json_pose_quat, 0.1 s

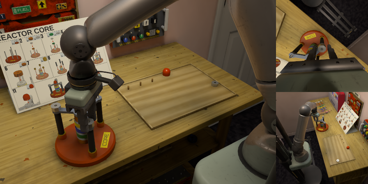R 307 425 1010, 1 0 -100, -69 73 0, 37. Base. Camera -211 582 1479, 70 -42 -58, -51 -86 1
{"arm": {"position": [0.307, 0.425, 1.010], "rotation": [0.004, -0.370, 0.929, 0.000], "gripper": 0.037}, "base": [0.000, 0.000, 0.000]}

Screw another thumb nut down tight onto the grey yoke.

{"arm": {"rotation": [0.004, -0.282, 0.960, 0.000], "gripper": 0.001}}
